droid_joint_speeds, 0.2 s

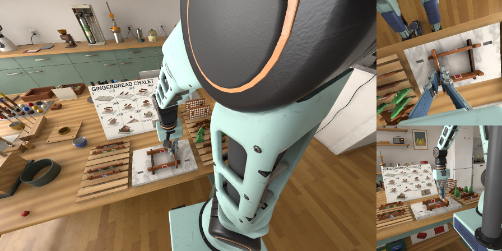R joints -61 6 -42 131 6 44 12, 338 117 872, 0 -1 -100, -6 100 -1, 7. Torso joints 250. Base. Camera -1 118 1388, 68 -15 -72, -21 -98 0

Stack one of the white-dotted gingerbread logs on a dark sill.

[-0.37, 0.10, -0.41, 0.02, 0.16, -0.05, -0.15, 1.00, -0.006, 0.000, 0.000, 0.00]
